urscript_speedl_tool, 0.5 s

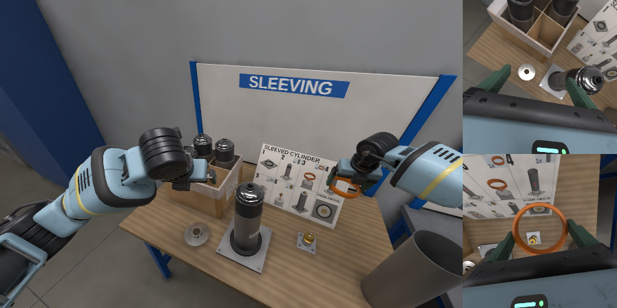R 422 449 447, 9 96 25, 95 0 -32, 101. L -110 338 359, 3 82 57, 100 -1 -4, 110. Base. Camera 1443, 0 57 82, 100 0 0

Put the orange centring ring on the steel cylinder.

speedl(in_tool([-0.030, -0.083, -0.058, 0.03, 0.00, -0.10]), a=5) # right
rq_move(44) # right
speedl(in_tool([0.000, 0.000, 0.000, 0.00, 0.00, 0.00]), a=5) # left
rq_move(0) # left
set_base([0.000, 0.001, 0.000])
